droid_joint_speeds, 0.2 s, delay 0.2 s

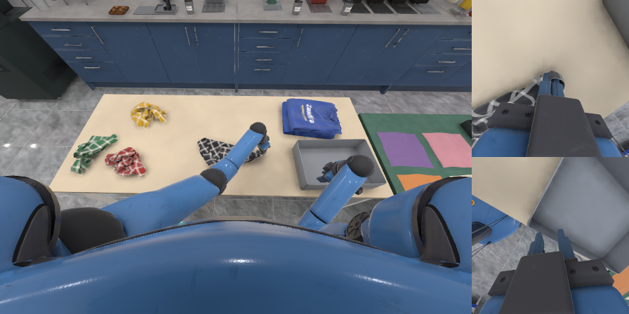R joints 39 -4 126 8 -113 -80, 357 -404 162, 21 0 -98, 69 -71 14, 30. L joints -35 34 54 7 -74 -20, 562 -153 67, 13 -24 -96, -80 -59 4, 6. Torso joints 743. Base. Head 0 62. Camera 95 0 850, 47 0 -88, 0 -100 0

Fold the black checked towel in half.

[0.00, 0.00, 0.01, 0.00, 0.00, 0.00, 0.68, -0.02, 0.28, -0.64, 0.05, 0.28, -0.08, 0.96, 0.000, 0.000, 0.000, 0.00, 0.00, 0.00]
